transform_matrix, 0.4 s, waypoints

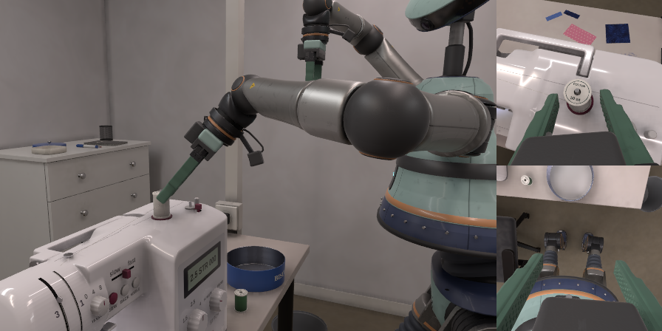R 347 -15 492, 0 0 -100, 0 -100 0, 80. L 520 383 322, 60 22 -77, 33 -94 -1, 46. Camera 146 942 488, 36 -92 -17, -93 -37 1
right matrix: 1.000 0.000 0.000 0.347 0.000 -1.000 0.000 -0.015 0.000 0.000 -1.000 0.492; gripper: 0.080
left matrix: 0.726 0.329 0.604 0.520 0.247 -0.944 0.217 0.383 0.642 -0.008 -0.767 0.322; gripper: 0.046

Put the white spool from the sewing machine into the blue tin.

right matrix: 1.000 0.000 0.001 0.347 0.000 -1.000 0.000 -0.015 0.001 0.000 -1.000 0.492
left matrix: 0.725 0.329 0.606 0.537 0.247 -0.944 0.218 0.389 0.643 -0.008 -0.765 0.297
